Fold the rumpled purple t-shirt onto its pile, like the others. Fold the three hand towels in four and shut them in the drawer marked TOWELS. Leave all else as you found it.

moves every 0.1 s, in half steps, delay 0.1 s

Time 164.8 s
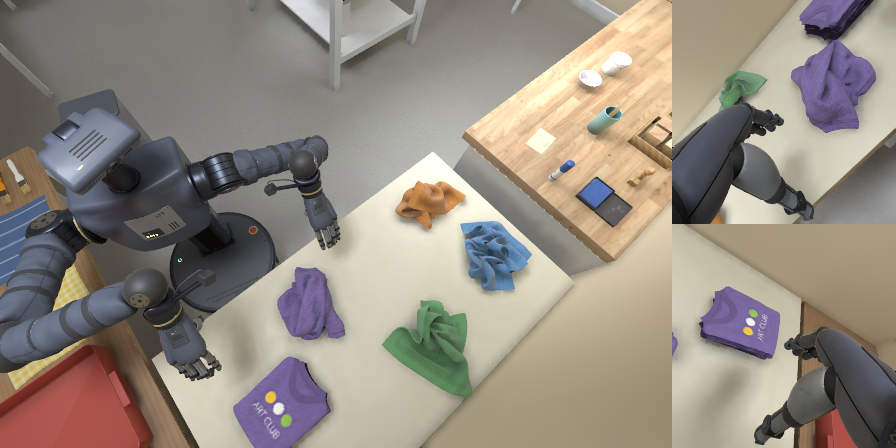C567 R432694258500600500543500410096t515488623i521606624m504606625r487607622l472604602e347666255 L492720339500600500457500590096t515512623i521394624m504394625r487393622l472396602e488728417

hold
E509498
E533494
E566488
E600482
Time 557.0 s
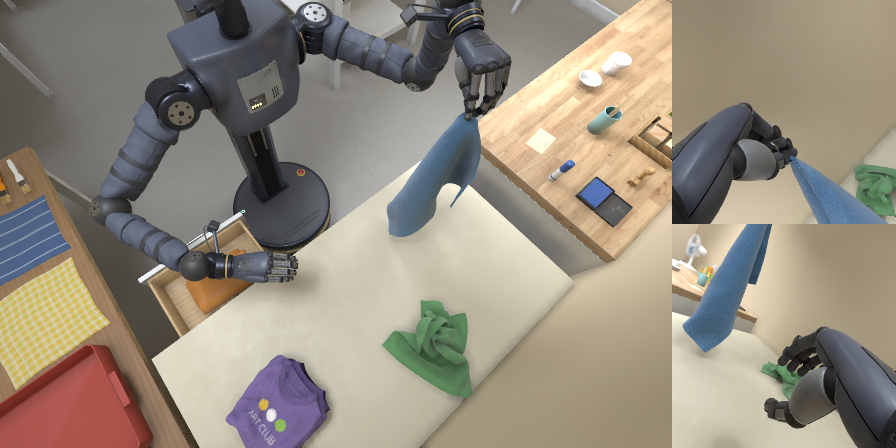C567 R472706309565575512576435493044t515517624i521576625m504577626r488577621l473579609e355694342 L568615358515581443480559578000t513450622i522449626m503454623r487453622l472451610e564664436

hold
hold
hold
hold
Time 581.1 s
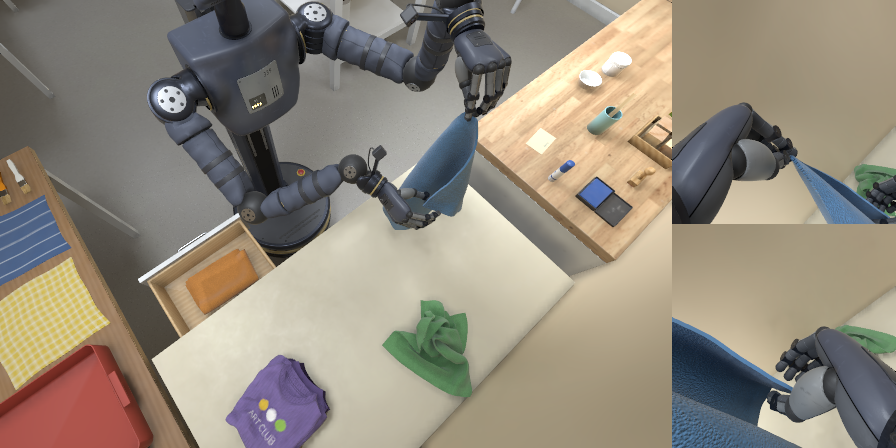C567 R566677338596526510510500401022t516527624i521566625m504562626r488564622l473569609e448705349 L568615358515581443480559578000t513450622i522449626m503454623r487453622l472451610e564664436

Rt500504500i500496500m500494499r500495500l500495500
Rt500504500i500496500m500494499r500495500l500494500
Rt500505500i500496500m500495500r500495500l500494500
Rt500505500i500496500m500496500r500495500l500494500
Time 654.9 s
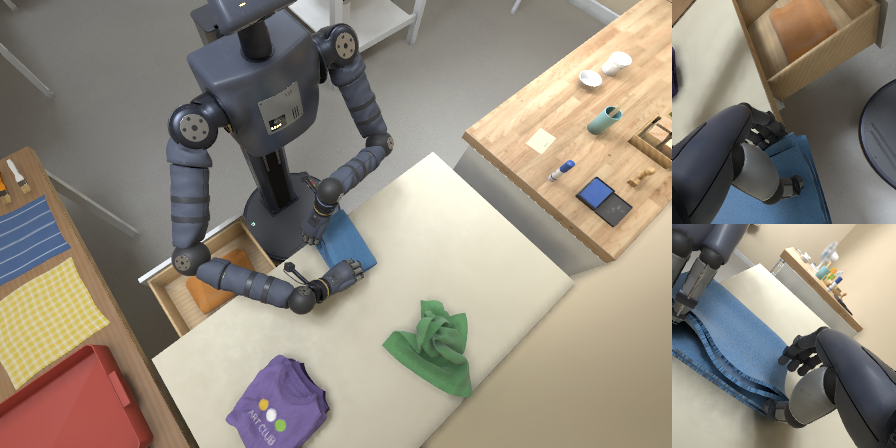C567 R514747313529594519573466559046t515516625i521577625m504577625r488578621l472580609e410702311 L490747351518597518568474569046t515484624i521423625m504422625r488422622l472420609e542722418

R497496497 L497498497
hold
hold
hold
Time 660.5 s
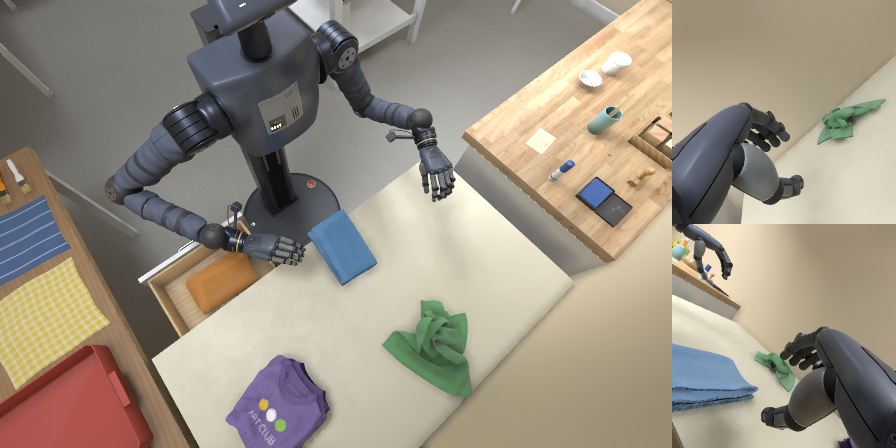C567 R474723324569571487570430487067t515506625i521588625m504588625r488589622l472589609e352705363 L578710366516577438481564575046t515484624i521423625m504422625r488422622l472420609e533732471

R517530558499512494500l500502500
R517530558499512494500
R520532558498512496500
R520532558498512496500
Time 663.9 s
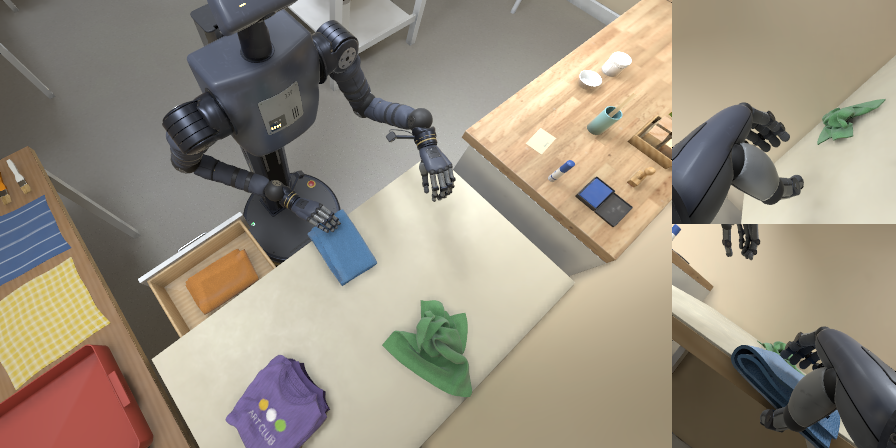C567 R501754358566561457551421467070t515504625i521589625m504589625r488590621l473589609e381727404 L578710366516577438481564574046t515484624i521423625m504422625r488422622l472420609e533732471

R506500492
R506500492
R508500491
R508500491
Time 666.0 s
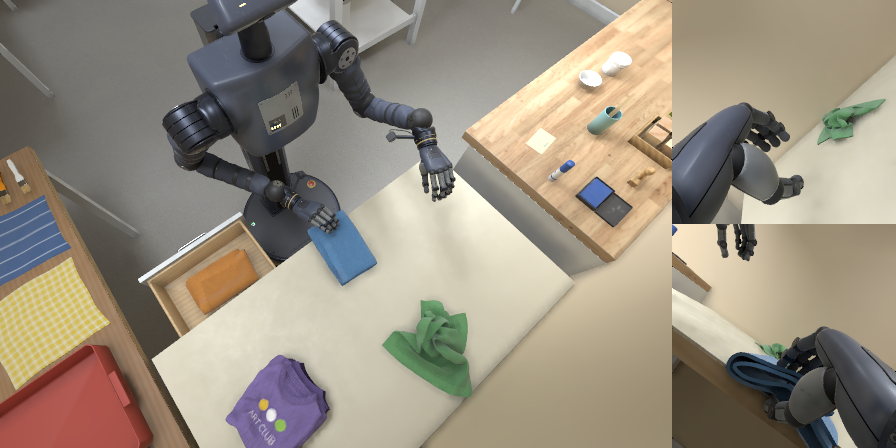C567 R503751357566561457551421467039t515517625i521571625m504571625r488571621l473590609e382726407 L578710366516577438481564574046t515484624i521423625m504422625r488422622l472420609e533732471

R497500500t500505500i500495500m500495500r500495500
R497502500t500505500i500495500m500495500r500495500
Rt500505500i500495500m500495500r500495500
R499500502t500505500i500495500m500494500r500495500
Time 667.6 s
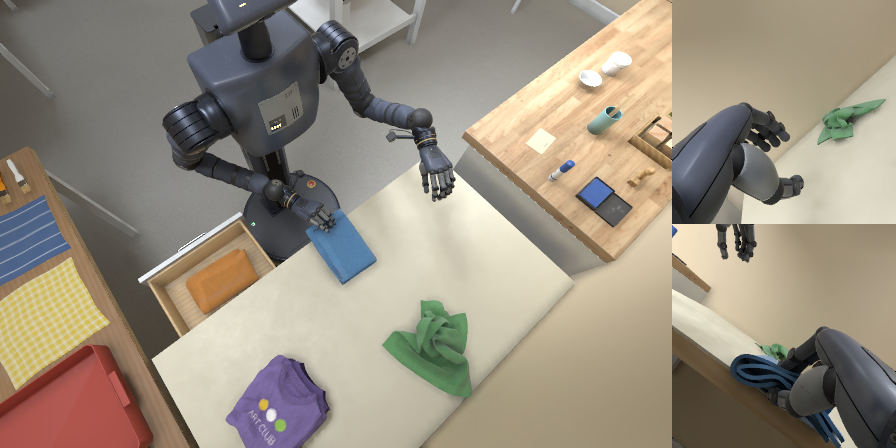C567 R502751357567561457551421467007t516531625i522554626m505552626r488549623l472589609e381726407 L578710366516577438481564574046t515484624i521423625m504422625r488422622l472420609e533732471

Rl500498501
R499502502
Rl500501500
hold
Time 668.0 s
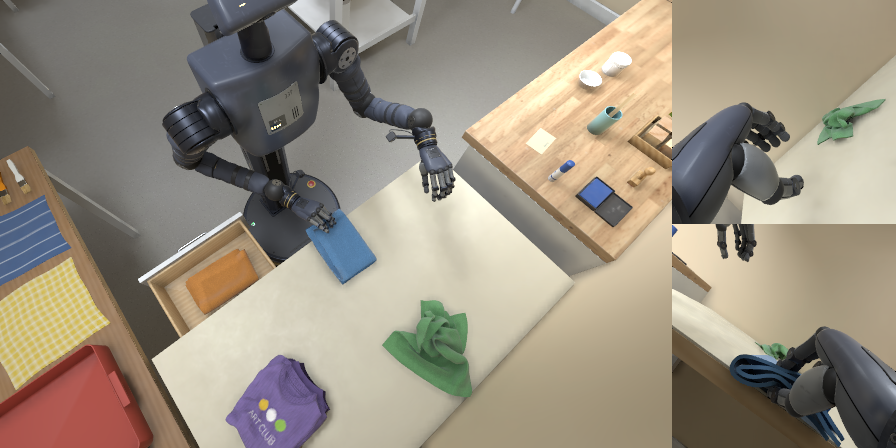C567 R502751357566561457551421466007t517532625i523554626m508552626r487549623l472587610e382726407 L578710366516577438481564574046t515484624i521423625m504422625r488422622l472420609e533732471

Rl500501500
Re504496511
Re511494527
Re515492536
R500502500e515492533
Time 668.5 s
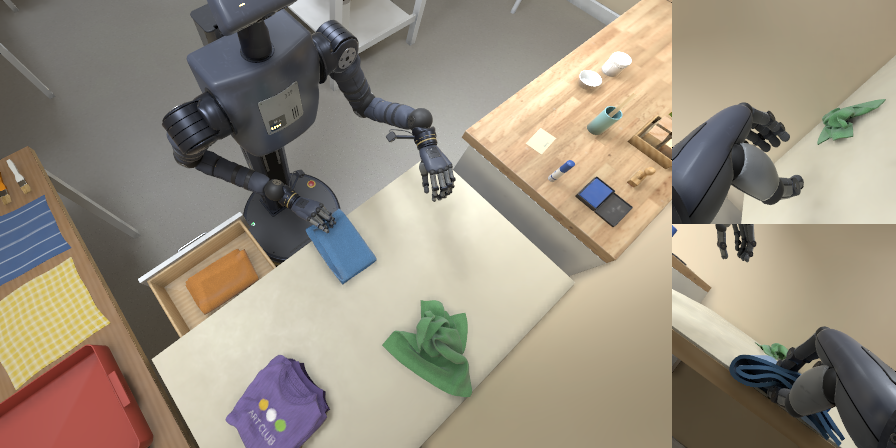C567 R502751357566561457551421466007t517532625i523554626m508552626r487549623l472588610e382725410 L578710366516577438481564574046t515484624i521423625m504422625r488422622l472420609e533732471

Re513492529
Re512492526
Re512494523
Re512494520
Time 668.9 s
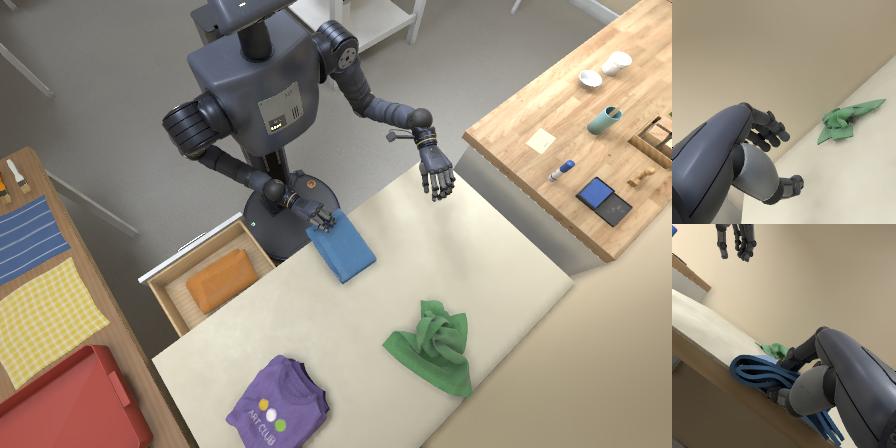C567 R502750357566561457551421466007t517532625i523554626m508552626r487549623l472588610e385724416 L578710366516577438481564574046t515484624i521423625m504422625r488422622l472420609e533732471

Re512494520
Re512494520
Re512494520
Re512494517
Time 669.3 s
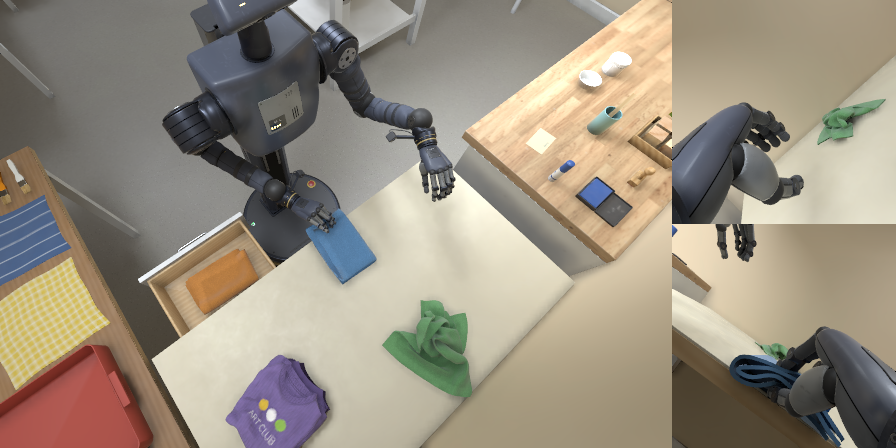C567 R502751357566561457551421466007t517532625i523554626m508552626r487549623l472588610e388722420 L578710366516577438481564574046t515484624i521423625m504422625r488422622l472420609e533732471

Re512492517
Re513492519
Re515492520 L500500500
R500500500e513494519
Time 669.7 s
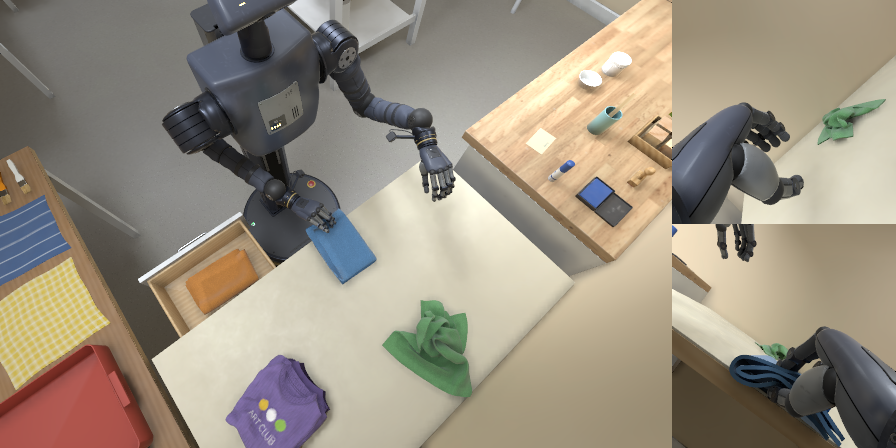C567 R502750357566561457551421466006t517532625i523554626m508552626r487549623l472588610e391721424 L578710366516577438481564574046t515484624i521423625m504422625r488422622l472420609e533731471

R504486495503496505500e495504491
R507466488509494508500
R511444478514490511500
R513430472517488514500
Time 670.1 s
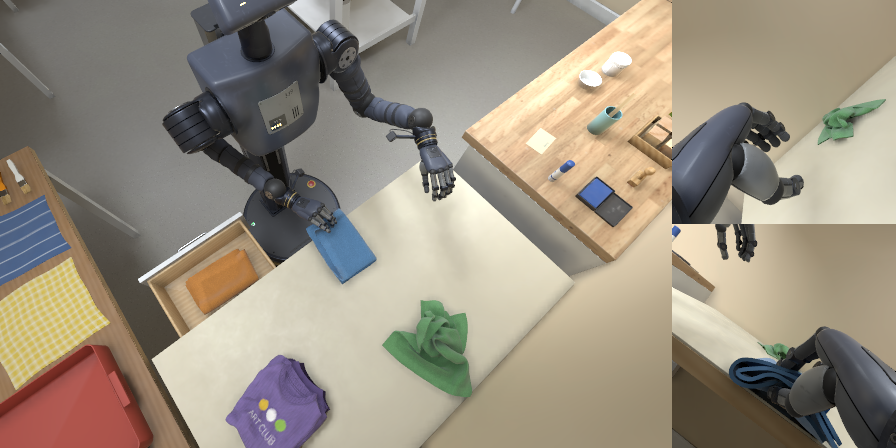C567 R503747356565565461555424465006t517532625i523554626m508553626r488549623l472588610e390722421 L578710366516577438481564574046t515484624i521423625m504422625r488422622l472420609e533731471

R515426466517486514500
R516430464517484517500
R520436460516482518500
R524442455514480517500m497488494
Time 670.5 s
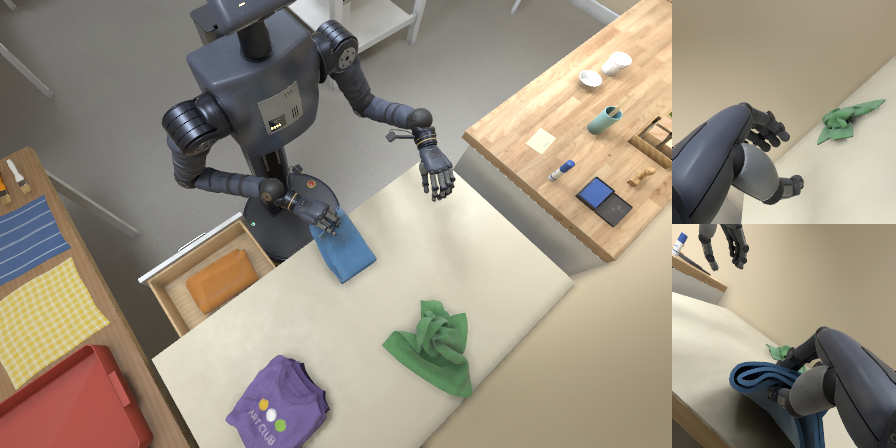C567 R506732350561575476566435463006t517532625i523554626m508553626r488548623l472588610e384732387 L578710366516577438481564574046t515484624i521423625m504422625r488422622l472420609e533731471

R525444451513480516500
R523444447513480516500
R520446447513478516500
R516450449512478517500m502488494
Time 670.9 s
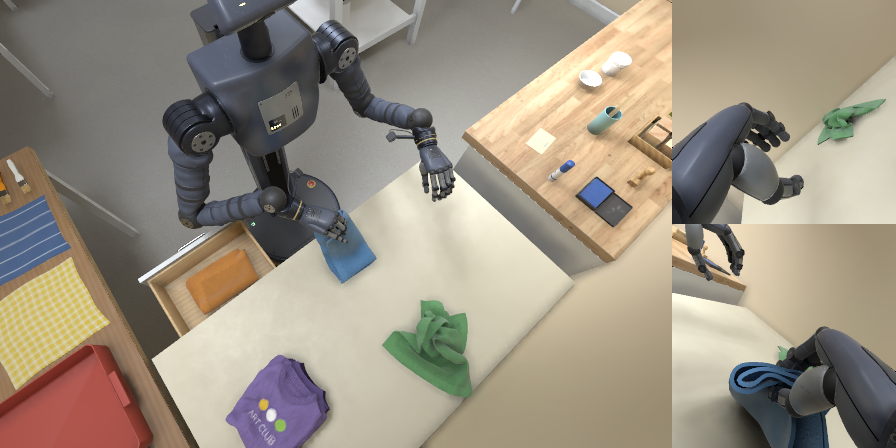C567 R511721340554584492578447467006t517532625i523553626m503552626r488548622l472588610e395731352 L578710366516577438481564574046t515484624i521423625m504422625r488422622l472420609e533731471

R507452460512478517500t503539481
R497454469513478516500
R483458476510478513500
R474460478505474512500
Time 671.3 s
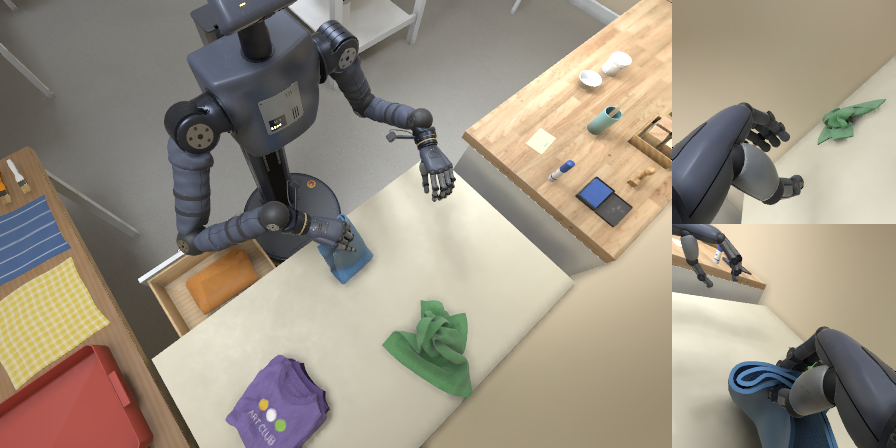C567 R512711332543590508589460477006t517532625i523553626m504551626r488548622l472588610e402720329 L578710366516577438481564574046t515484624i521423625m504422625r488422622l472420609e533731471

R464462478505472512500
R457464477505474512500
R451468478504474511500
R447470480504472511500
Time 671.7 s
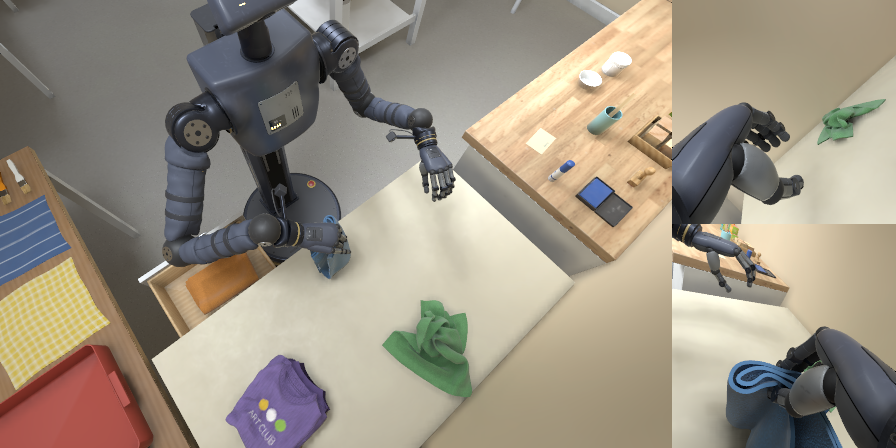C567 R504703327532593518595469493006t518532625i523553626m504551626r488548622l472588610e399708318 L578710366516577438481564574046t515484624i521423625m504422625r488422622l472420609e533731471

R444478480504472511500
R443484481504472511500i496478490
R436490486502474510500
R428492493502474507500
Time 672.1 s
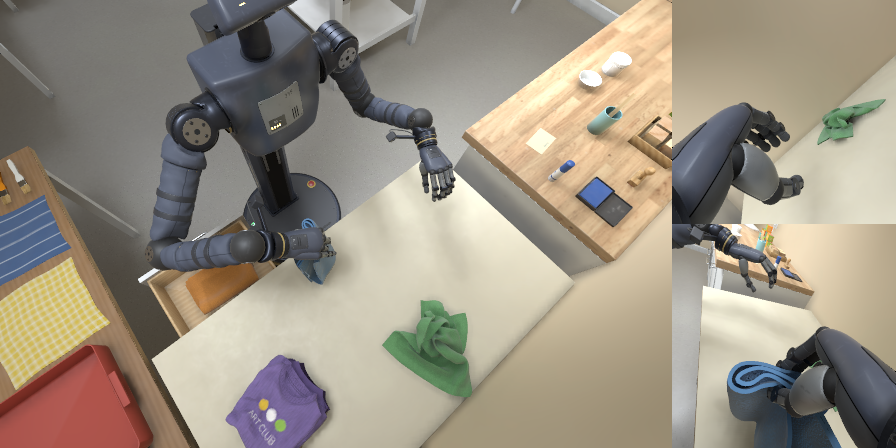C567 R492698323520595526596476512006t518532625i523553626m504551626r488548622l472588610e393701314 L578710366515577438481564574046t515484624i521423625m504422625r488422622l472420609e533731471

R425496500501476506500
R424498504501476506500
R424498507499476507500t502540481i497477490
R426498509499478507500i497477489e457482514
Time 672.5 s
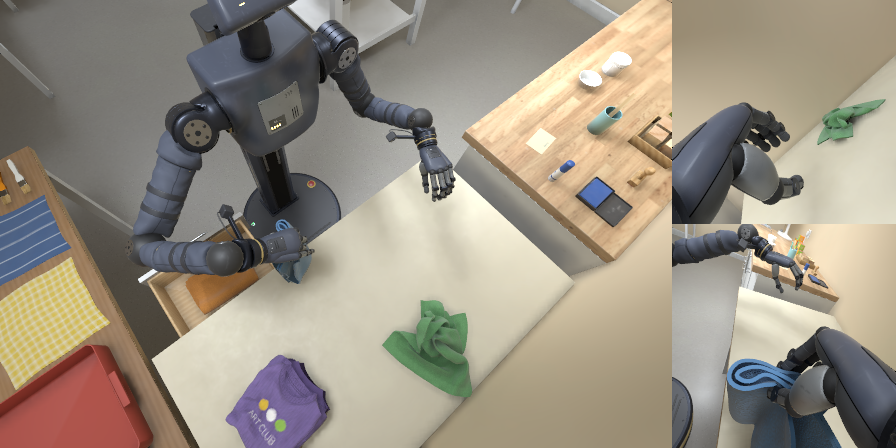C567 R475697322511595529593480529006t518532625i522553626m504551626r488547622l472588610e382696316 L578710366515577438481564574046t515484624i521423625m504422625r488422622l472420609e533731471

R426498511501478506500
R425500513502476504500i497476489m501488494
R423502514500474503500
R425506516500474503500
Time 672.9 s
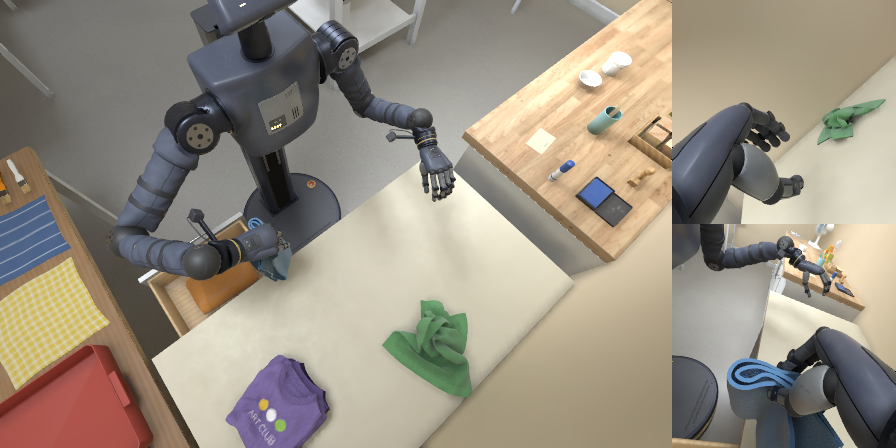C567 R459696324504595530588483545006t518532625i522553626m506551626r488547622l472588610e372692320 L578710366515577438481564574046t515484624i521423625m504422625r488422622l472420609e533732471

R426510517500474503500
R427512520500474503500
R427516520499474502500e462496536
R429520520500474500500e458488538
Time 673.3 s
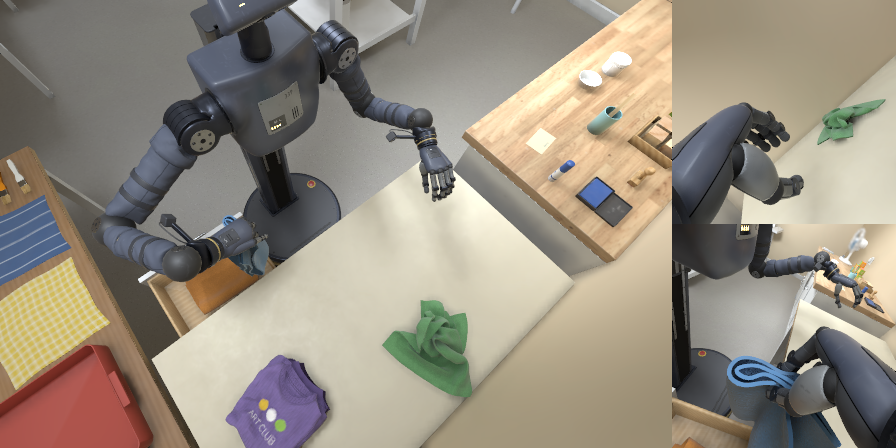C567 R442698328497595530578483561006t519531625i522553626m509551626r488547622l472588610e363690327 L578710366515577438481564574046t515484624i521423625m504422625r488422622l472420609e533732471

R432530519502478501500e461490541
R439540517500482503500e464494543
R454550512500484503500e469486534
R471554507499486502500e473472520
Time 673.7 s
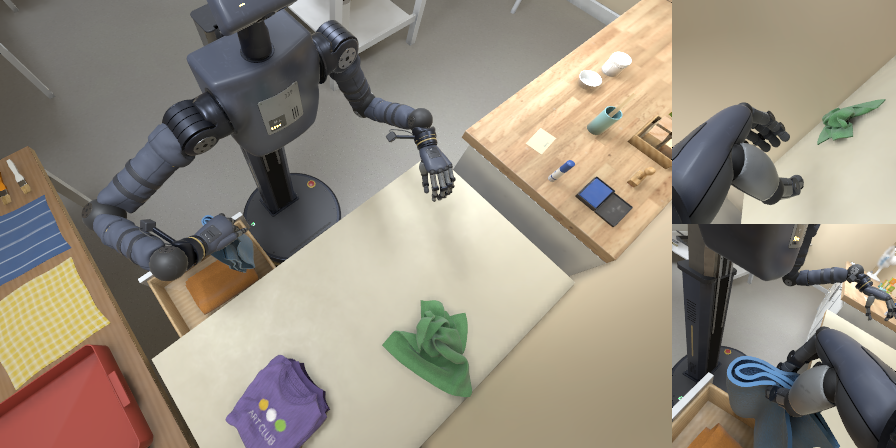C567 R428704332493595529567483572006t520531625i522553626m509550626r488547622l472588610e355689336 L578710366515577438481564574046t515484624i521423625m504422625r488422622l472420609e533732471

R485548503499490502500e481464505
R494534501499492502500
R500518500
R500506500
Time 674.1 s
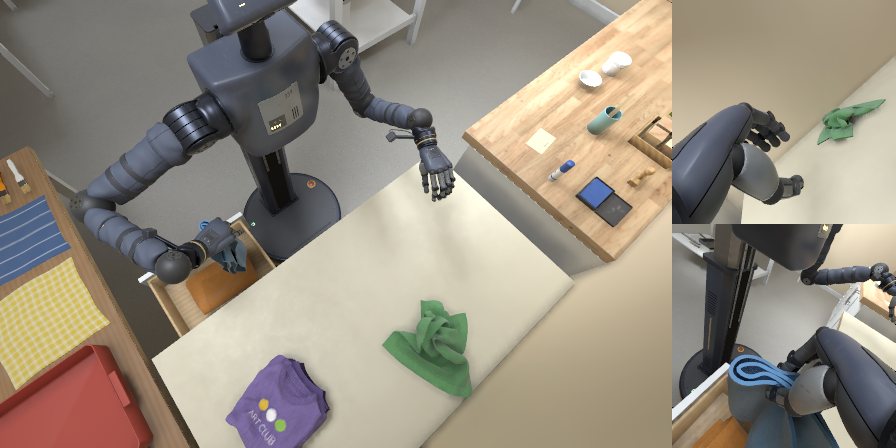C567 R423714333490595529561483578005t520531625i522553626m508550626r488547622l472588610e351684339 L578710366515577438481564574046t515484624i521423625m504422625r488422622l472420609e533732471

hold
hold
hold
hold
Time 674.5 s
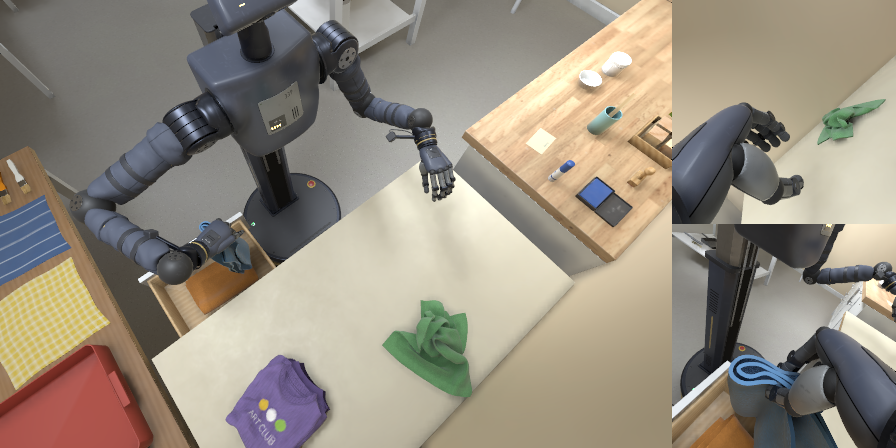C567 R423715333490595528561483578005t520531625i522553626m508550626r488547622l472588610e351684339 L578710366516577438481564574046t515484624i521423625m504422625r488422622l472420609e533732471

hold
hold
hold
hold
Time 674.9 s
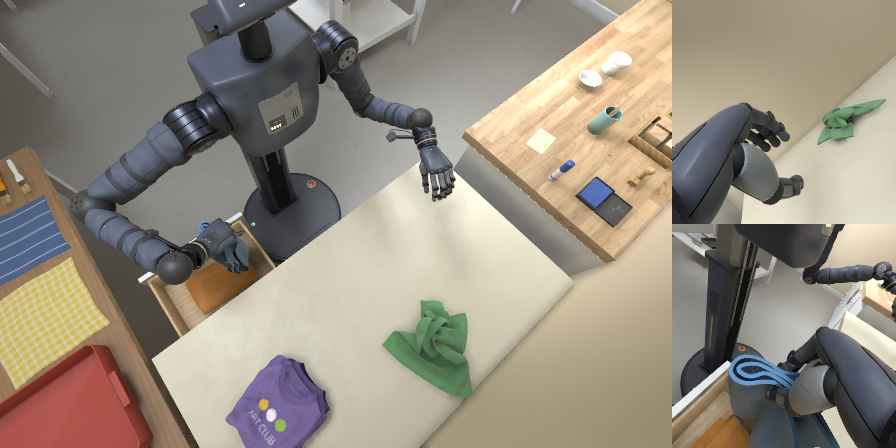C567 R423715333490595528561484578005t520531625i522553626m508550626r488547622l472588610e351684339 L578710366516577438481564574046t515484624i521423625m504422625r488422622l472420609e533732471

hold
hold
hold
hold
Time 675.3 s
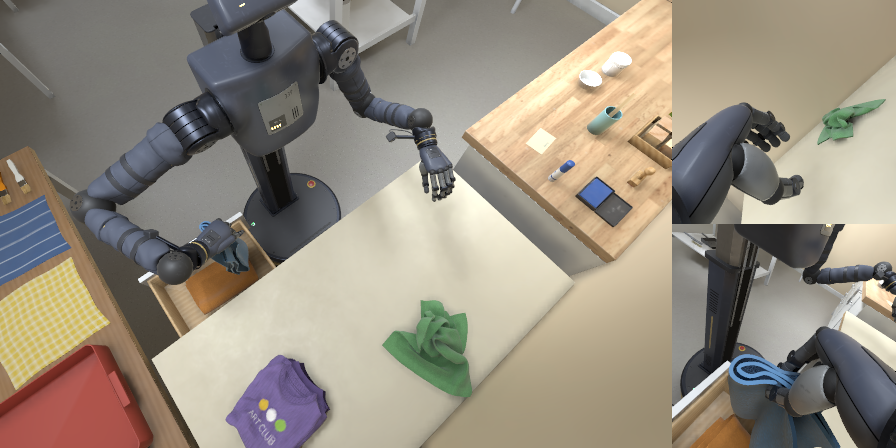C567 R423715333490595528561484578005t520531625i522553626m508550626r488547622l472588610e351684339 L578710366516577438481564575046t515484624i521423625m504422625r488422622l472420609e533732471

hold
hold
hold
hold
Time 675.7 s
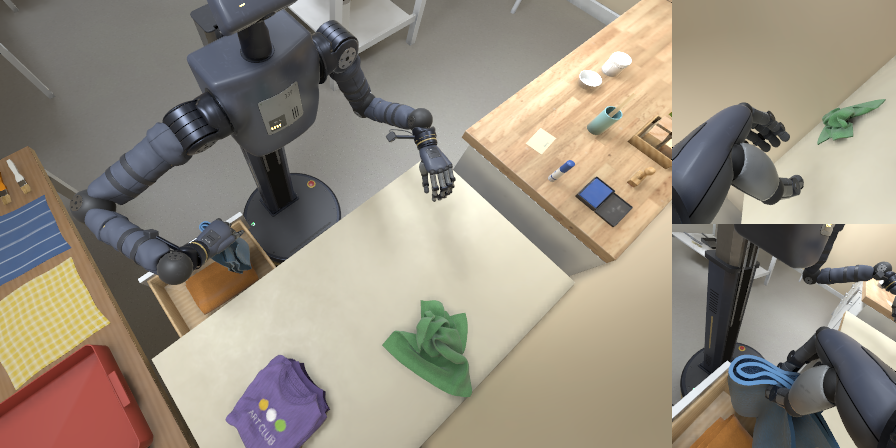C567 R423715333490595528561484578005t520531625i522553626m508550626r488547622l472588610e351684339 L578710366516577438481564575046t515484624i521423625m504422625r488422622l472420609e533732471

hold
hold
hold
hold
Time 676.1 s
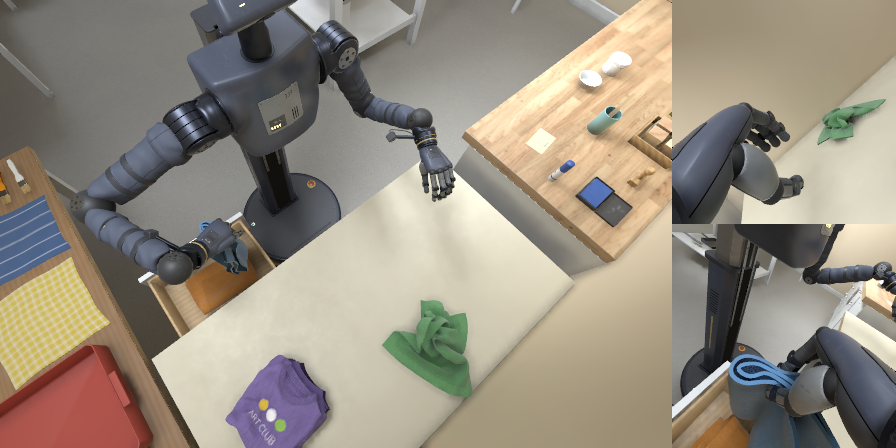C567 R423715333490595528561484578005t520531625i522553626m508550626r488547622l472588610e351684339 L578710366516577438481564574046t515484624i521423625m504422625r488422622l472420609e533732471

hold
hold
hold
hold
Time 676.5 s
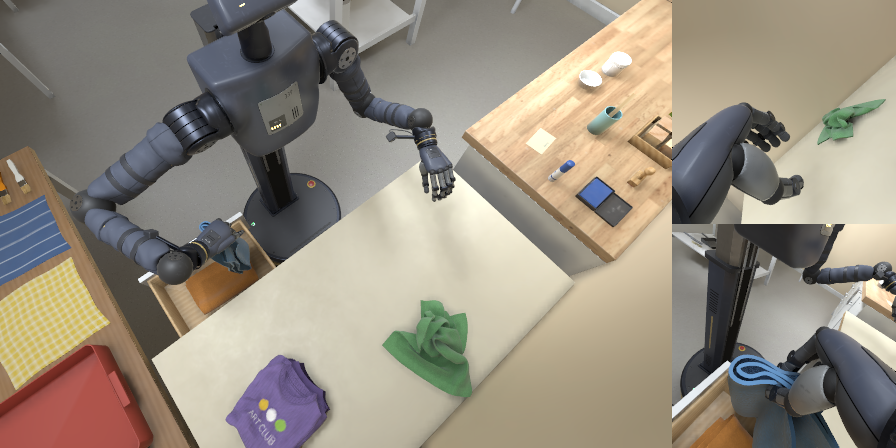C567 R423715333490595528561484578005t520531625i522553626m508550626r488547622l472588610e351684339 L578710366516577438481564574046t515484624i521423625m504422625r488422622l472420609e533732471

hold
hold
hold
hold
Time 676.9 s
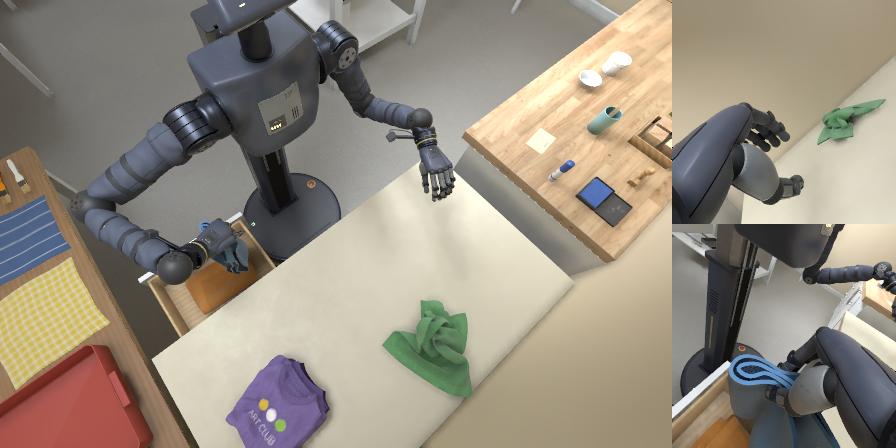C567 R423715333490595528561484578005t520531625i522553626m508550626r488547622l472588610e351684339 L578710366516577438481564574046t515484624i521423625m504422625r488422622l472420609e533732471

hold
hold
hold
hold
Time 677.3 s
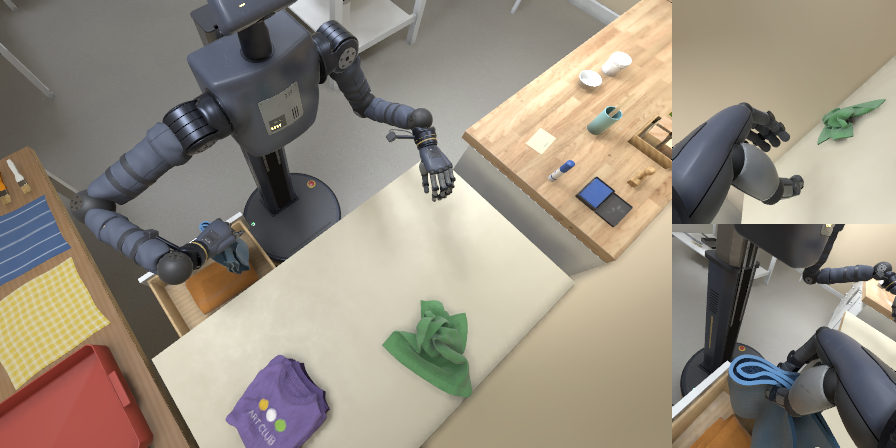C567 R423715333490595528561484578005t520531625i522553626m508550626r488547622l472588610e351684339 L578710366516577438481564574046t515484624i521423625m504422625r488422622l472420609e533732471

hold
hold
hold
hold
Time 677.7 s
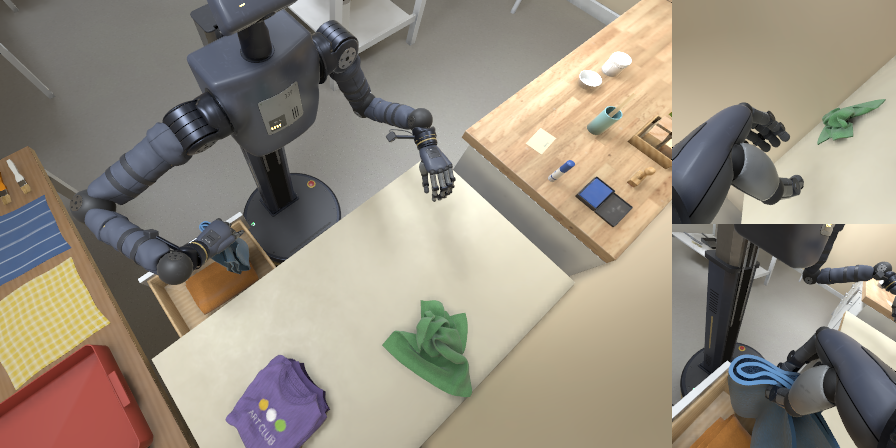C567 R423715333490595528561484578005t520531625i522553626m508550626r488547622l472588610e351684339 L578710366516577438481564575046t515484624i521423625m504422625r488422622l472420609e533732471

hold
hold
hold
hold
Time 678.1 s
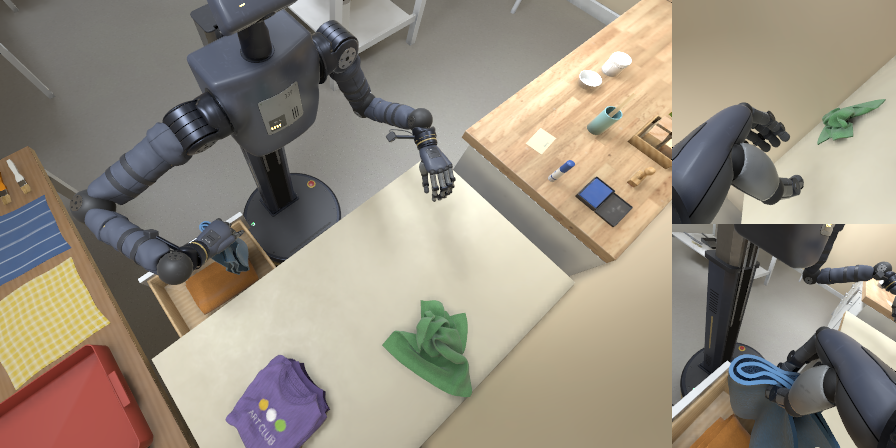C567 R423715333490595528561484578005t520531625i522553626m508550626r488547622l472588610e351684339 L578710366516577438481564574046t515484624i521423625m504422625r488422622l472420609e533732471

hold
hold
hold
R502502501
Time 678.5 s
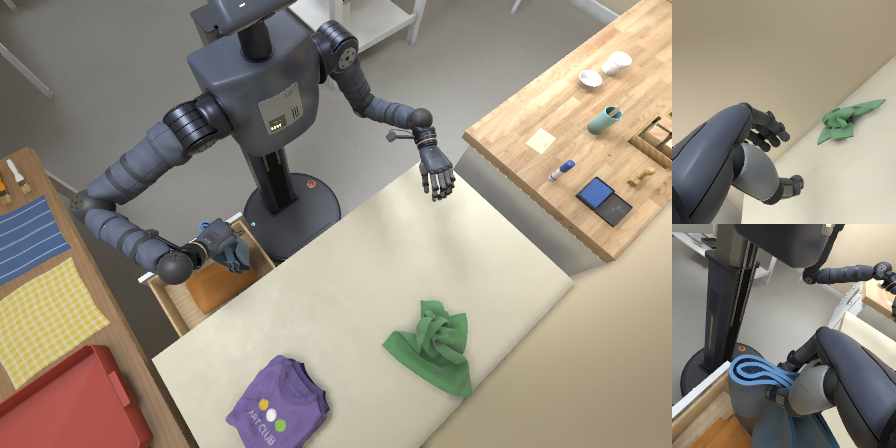C567 R423715333490595528561484578005t520531625i522553626m508550626r488547622l472588610e351684339 L578710366516577438481564574046t515484624i521423625m504422625r488422622l472420609e533732471

R502510501
R503520503
R503532503
R503540503500502500500
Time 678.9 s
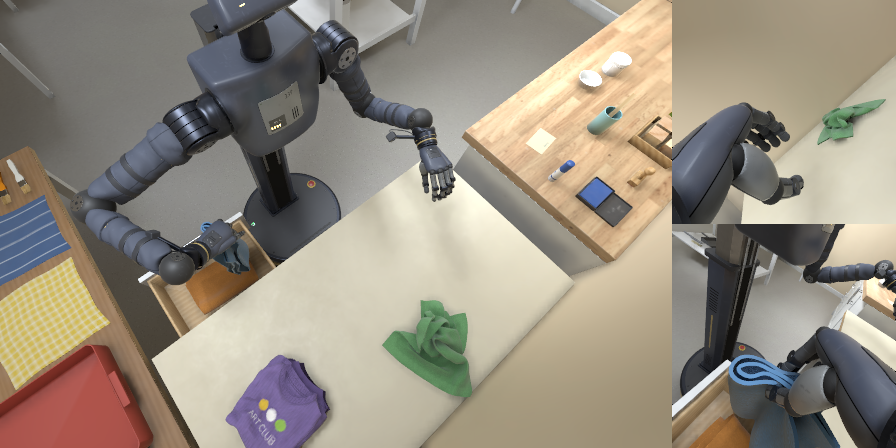C567 R424717333490595528561484578005t520531625i522553626m508550626r488547622l472588610e351684339 L578710366516577438481564574046t515484624i521423625m504422625r488422622l472420609e533732471

R502542501
R502542501
R503542500e496504505
R501542498498502499500e498504506
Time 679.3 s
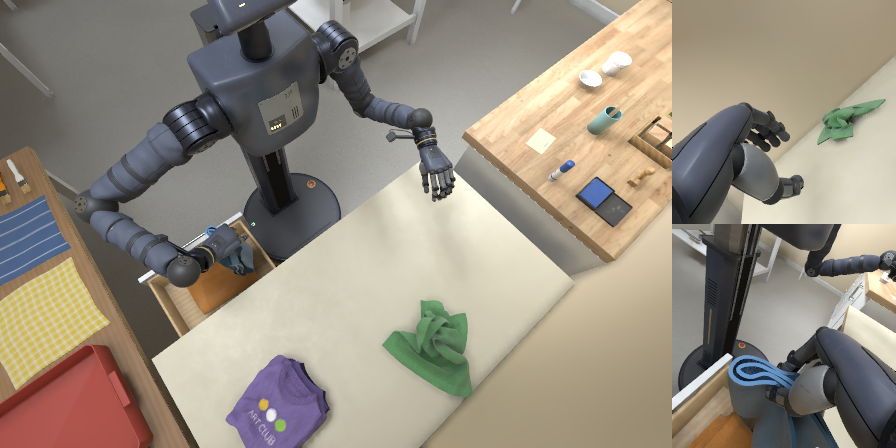C567 R424726334490595529561483577005t520531625i522553626m508550626r488547622l472588610e351687340 L578710366516577438481564575046t515484624i521423625m504422625r488422622l472420609e533732471

R497542497500502497500
R494542495501502498500
R488538490501502498500
R481532485501502498500
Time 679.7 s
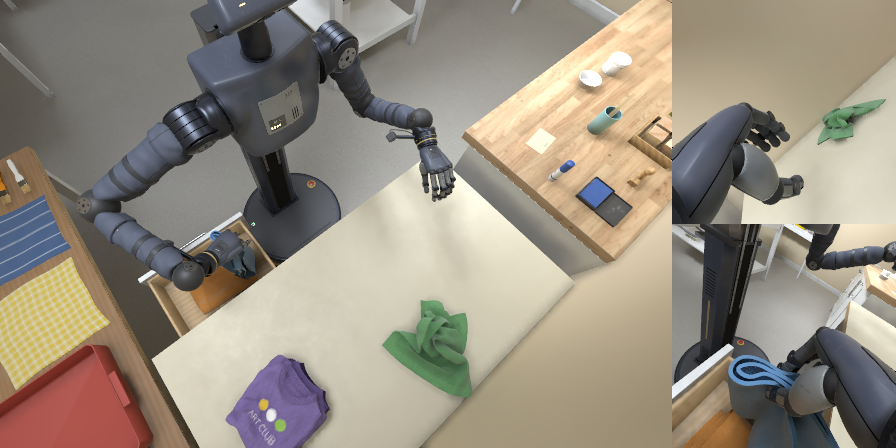C567 R424736333491595529562482576005t520531625i522553626m508550626r488547622l472588610e351688341 L578710366516577438481564574046t515484624i521423625m504422625r488422622l472420609e533732471

R474524481501502498500
R469518477
R469516475500502500500
R469516475
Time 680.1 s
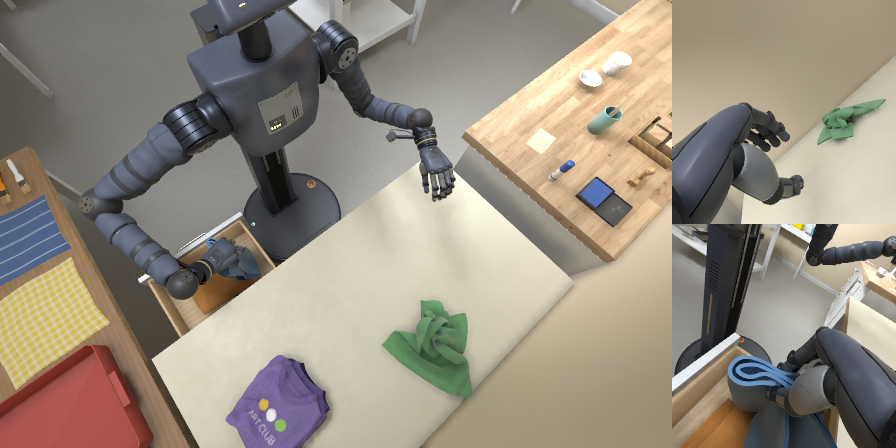C567 R419741329493595531563480575006t520531625i522553626m508550626r488547622l472588610e351690344 L578710366516577438481564574046t515484624i521423625m504422625r488422622l472420609e533732471

R471518476500500497500
R472520477500500497500
R472522477
R471524479500500500500
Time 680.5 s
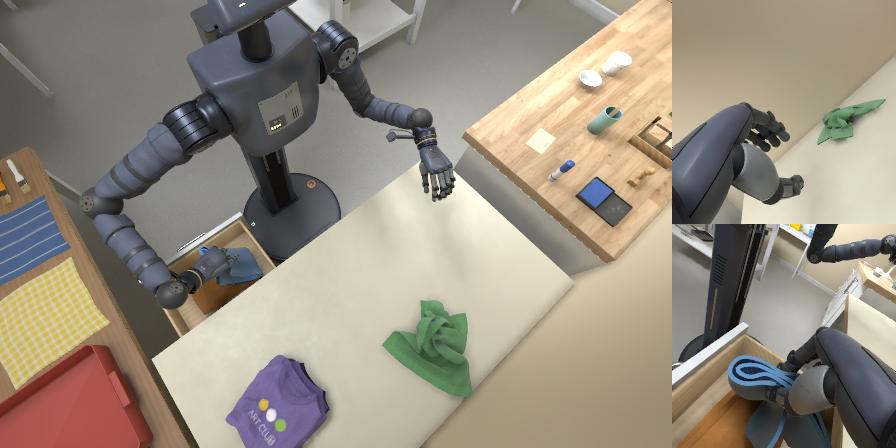C567 R412746323495595531564479574006t520531625i522553626m508550626r488547622l472588610e351690344 L578710366516577438481564574046t515484624i521423625m504422625r488422622l472420609e533732471

R472526480501502498500
R472526480
R476526482501500498500
R479524485
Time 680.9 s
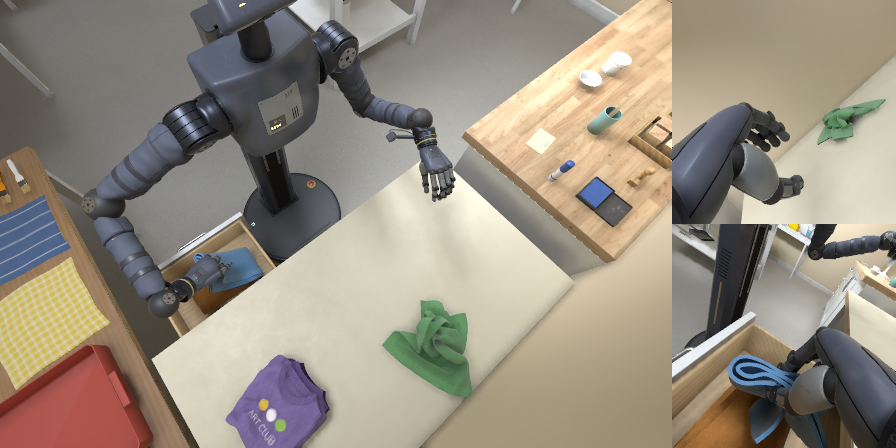C567 R406751319497595532565478573006t520531625i522553626m508550626r488547622l472588610e351692344 L578710366516577438481564574046t515484624i521423625m504422625r488422622l472420609e533732471

R485518487500500500500
R489512491
R494506495
hold
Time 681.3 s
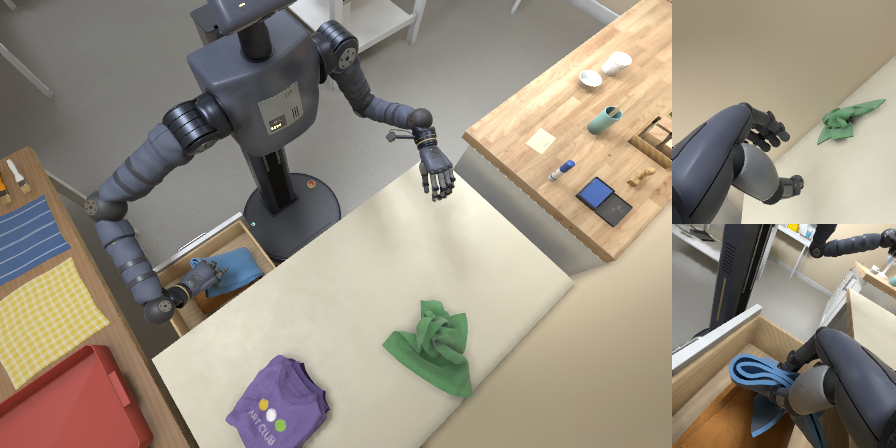C567 R402755316497594533565477573006t520531625i522553626m508550626r488547622l472588610e353693343 L578710366516577438481564575046t515484624i521423625m504422625r488422622l472420609e533732471

hold
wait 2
R505496494500500497500e500490490
R510492488501498493500e502484481
R512490479500498490500e508486475
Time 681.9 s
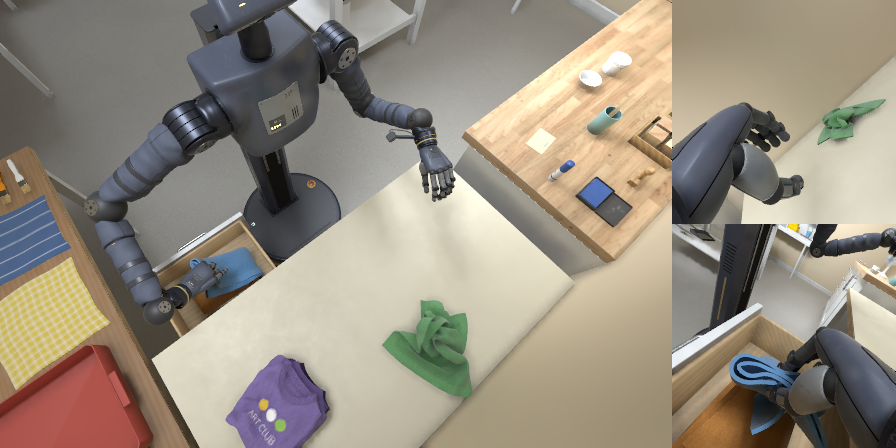C567 R403755316498594533565476573006t520531625i522553626m508550626r488547622l472588610e353692342 L578710366516577438481564574046t515484624i521423625m504422625r488422622l472420609e533732471

R515490476502498488500e513498477
R513492472503496484500e517506480
R509496474502496481500e517506480
R498506477501498483500e513504485
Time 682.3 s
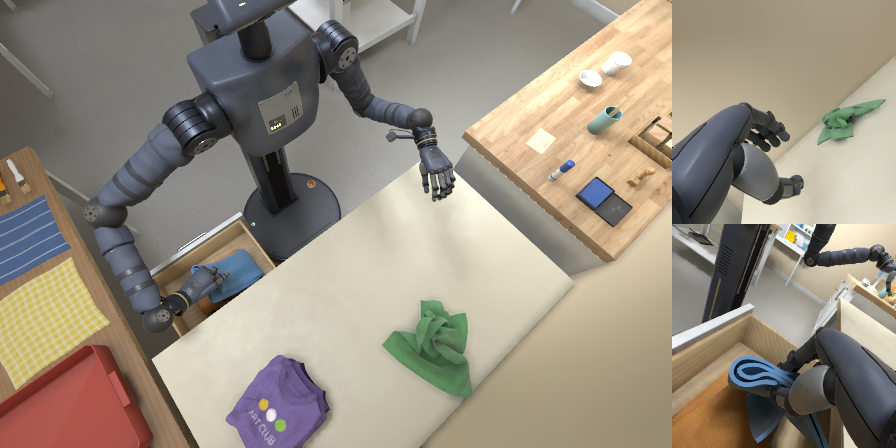C567 R406753311506594534560469574006t520531625i522553626m508551626r488547622l472588610e355691337 L578710366516577438481564575046t515484624i521423625m504422625r488422622l472420609e533731471

R487518481503500484500e513508487
R484526484503502487500e514508486
R485528487502500491500e516508487
R486528489504500493500e519514490
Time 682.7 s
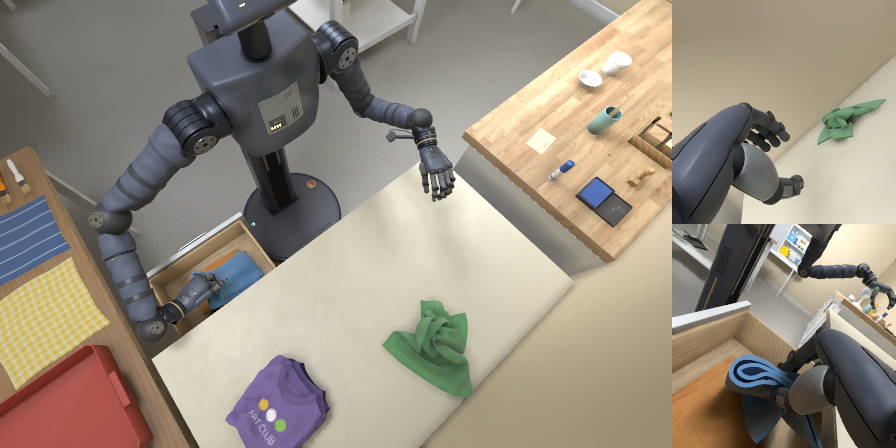C567 R404757306517592536556461573006t520531625i522553626m509551626r488547622l472588610e358693334 L578710366516577438481564574046t515484624i521423625m504422625r488422622l472420609e533732471

R486530489504500493500
R488530490501500493500
R488530493501502493500
R487530497e518514491
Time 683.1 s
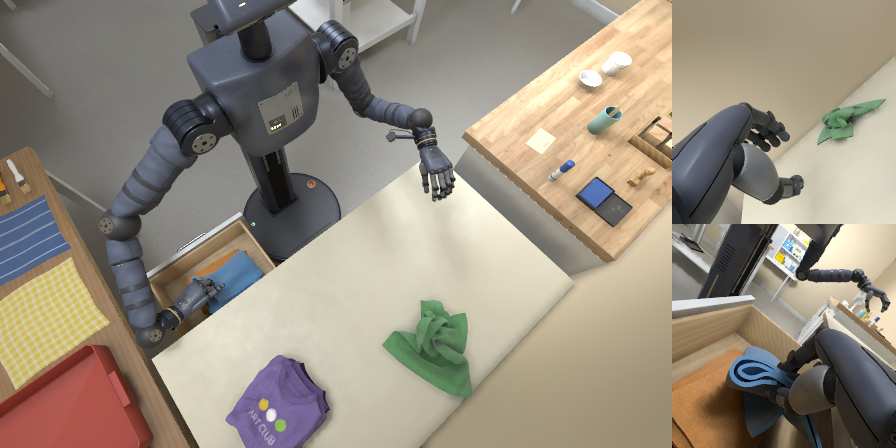C567 R402763304523590538554456572005t520532625i522553627m509551626r488547622l472588610e363697332 L578710366516577438481564575046t515484624i521423625m504422625r488422622l472420609e533732471

R486532501e512504489
R485528506e506504492
R484526510e503506503
R480522518e496504507
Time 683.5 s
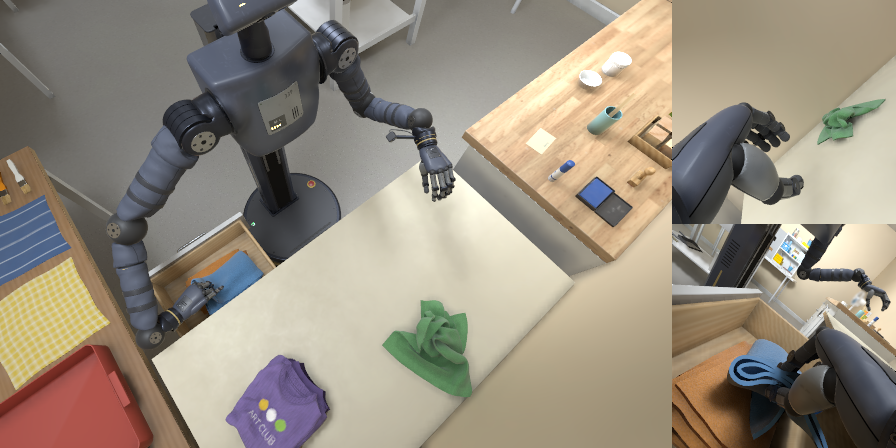C567 R398770304525589538554455571005t520532625i522553627m509551626r488547622l472588610e366699331 L578710366515577438481564575046t515484624i521423625m504422625r488422622l472420609e533731471

R479516522
R480512525
R478508526
R477506525
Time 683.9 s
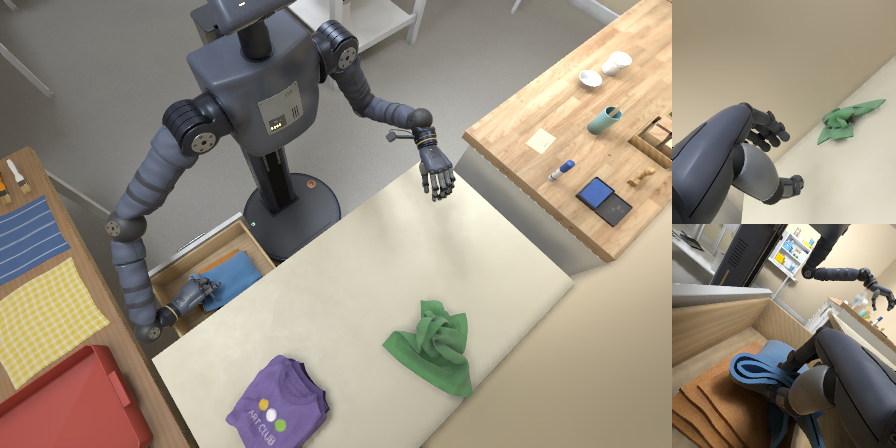C567 R395774308524589538554455571005t520532625i522553627m509551626r488547622l472588610e364699333 L578710366516577438481564574046t515484624i521423625m504422625r488422622l472420609e533731471

R478504523
R480504525
R482502522
R486500517
